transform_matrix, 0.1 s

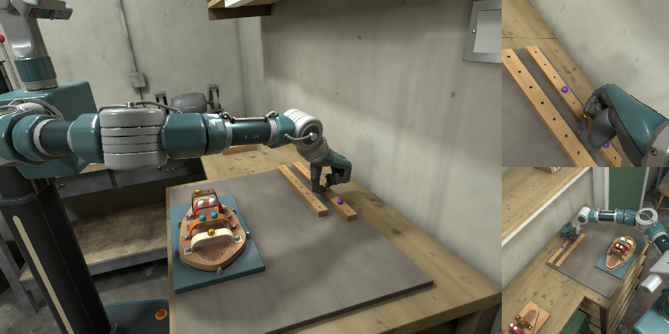R 737 -107 25, 1 0 -100, 81 59 1, 4, tips 18 31 106, 19 56 108, 6 43 74, -10 40 66, -22 39 59. Base. Camera 559 -780 415, -1 91 -41, 100 -2 -8
matrix: -0.588 0.808 0.010 0.737 0.809 0.588 0.003 -0.107 -0.004 0.010 -1.000 0.025; gripper: 0.004; thumb: 0.018 0.031 0.106; index: 0.019 0.056 0.108; middle: 0.006 0.043 0.074; ring: -0.010 0.040 0.066; little: -0.022 0.039 0.059
base: 0.000 0.000 0.000

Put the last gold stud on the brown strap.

matrix: -0.588 0.808 0.010 0.737 0.809 0.588 0.003 -0.108 -0.004 0.010 -1.000 0.029; gripper: 0.000; thumb: 0.019 0.038 0.104; index: 0.019 0.054 0.106; middle: 0.006 0.043 0.071; ring: -0.010 0.040 0.063; little: -0.021 0.040 0.056
